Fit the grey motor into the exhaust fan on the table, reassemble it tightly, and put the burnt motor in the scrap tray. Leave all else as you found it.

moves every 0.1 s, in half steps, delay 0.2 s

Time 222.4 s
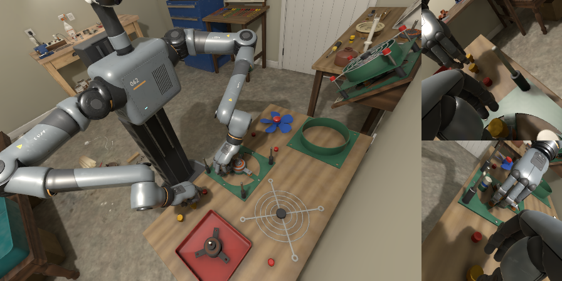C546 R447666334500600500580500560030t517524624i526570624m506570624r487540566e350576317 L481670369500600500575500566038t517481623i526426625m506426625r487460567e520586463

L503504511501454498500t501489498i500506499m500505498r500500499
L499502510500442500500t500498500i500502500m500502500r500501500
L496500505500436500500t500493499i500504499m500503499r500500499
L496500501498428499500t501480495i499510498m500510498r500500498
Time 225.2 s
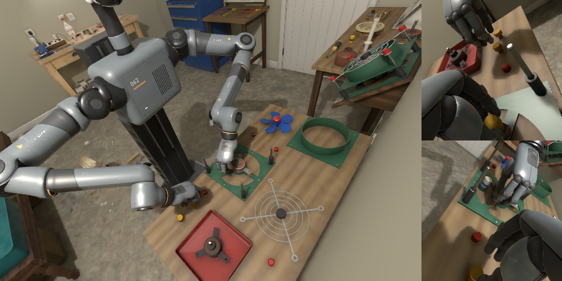C546 R447666334500600500580500560030t517524624i526570624m506570624r487540566e350576317 L481671371500600500550500586015t516468623i525437625m506436625r487459559e521585467

L499498502502570499500t506467485m500518492
L499498502502586501500i498519493r500499499
L499498502501598502500
L499498502502608501500t505468486
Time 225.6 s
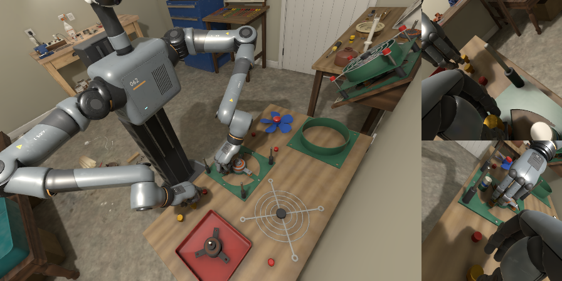C546 R447666334500600500580500559030t517524624i526570624m506570624r487540566e350576317 L482671371501600500587499549015t517468623i525437625m506437625r486458556e520586457

L498498501501614498500m500517492e465516404
L498498501500616500500
L499498502501616498500i499518493e455498405
L500498500501616498500
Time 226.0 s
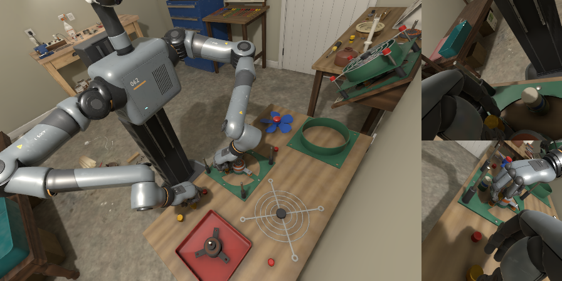C546 R447666334500600500580500559030t517524624i526570624m506570624r487540566e350576317 L482671370500600499595500469015t516469624i525437625m506437625r486457556e512591439

L498498499501614498500e457488433
L498498499501594498500
L498498501499570498500t504475491i499513496m500512495
L499496502499534498500t501491498i500505499m500504499
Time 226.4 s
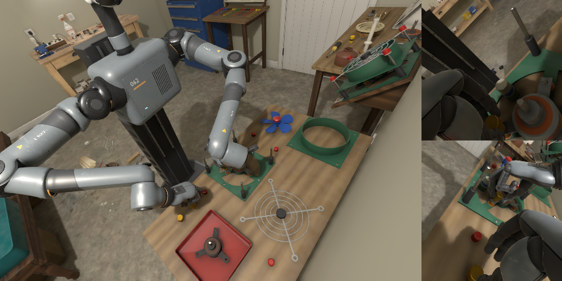C546 R447666334500600500580500560030t517524624i526570624m506570624r487540566e350576317 L482671370499600500548501412015t517469624i525437625m506438625r486457556e505590426

L499496502501504498500t499500500i500499500m500499500
L499496502501492498500t499501500
L499496502499486498500t499501499i500498499m500498499
L499496502499472498500t500501499m500498499
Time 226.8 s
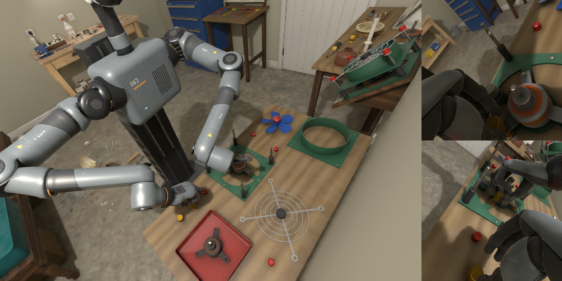C546 R447666334500600500580500560030t517524624i526570624m506570624r487540566e350576317 L482671370499600501520501402018t518471624i525436625m506437625r486457556e502589423

L501498502500452500500t500504499i501495500m500494500r500501502e514502517
L503500503500424500500t500510499i501490500m500490500r500501505
L501500502500404500500t500509500i501492500m500492500r500503506e535506552
L501500502500396500500t500504500m500496500r500502506
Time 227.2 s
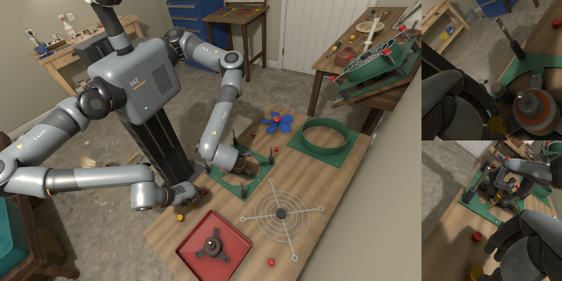C546 R446666334500600500580500559030t517524624i526570624m506570624r487540566e350576317 L482670370500600500541500409024t517475623i525433624m506434624r486457557e504589425

L501500502498392501500i500499500r500501505e545498582
L499500504498394501500r500500504
L499498504500394500500t500499500
L499500504500394500500e530482590
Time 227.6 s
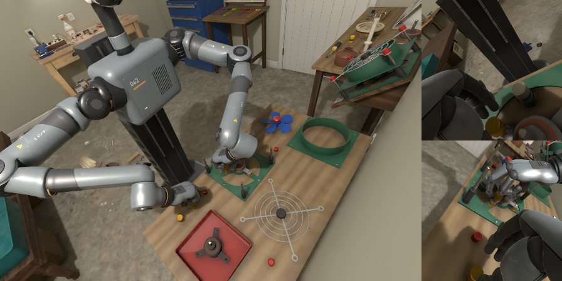C546 R447666334500600500580500560030t517524624i526570624m506570624r487540566e350576317 L482671370501600500596499473039t516481623i526426624m506426624r487460565e515589444

L501504502498394499500t502501501
L501498498498414501500e515466554
L498494493498440501500t501503501
L496496493498468501500
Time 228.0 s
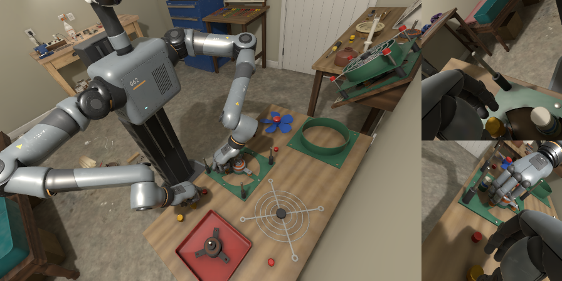C546 R447666334500600500580500559030t517524624i526570624m506570624r487540566e350576317 L481670371501600501591499542036t517479623i526426624m506426624r487460566e520586458

Lt499500500
hold
hold
hold
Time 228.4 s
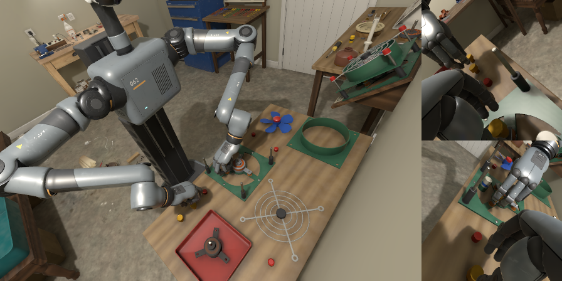C546 R447666334500600500580500560030t517524624i526570624m506570624r487540566e350576317 L481670370500600500575500566038t517481624i526426624m506426624r487460566e521582461

hold
L496504486
L493508473
L491506468
